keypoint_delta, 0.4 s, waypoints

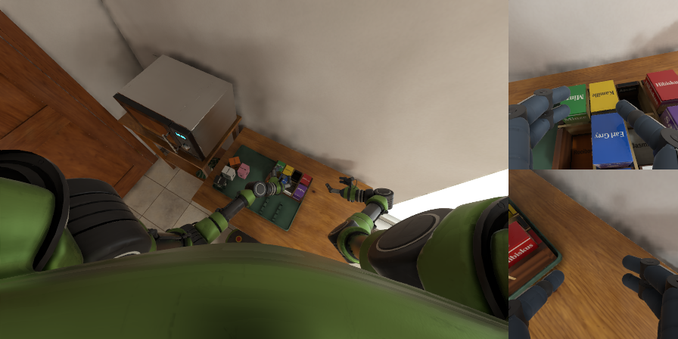R 436 913 326, -24 69 68, 94 0 34, 66, tips 0 -42 145, 12 41 146, -12 41 146. L 155 877 367, 43 48 76, 77 25 -59, 52, tips 0 35 145, 12 -34 147, -12 -34 146. Base. Head 5 66. Camera 1017, 0 91 41, 100 0 0

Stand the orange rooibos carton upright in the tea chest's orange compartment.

R500500500496500499504500502t500500500i500500500m500500500 L486495533515473507551404506t500501500i500500500m500500500
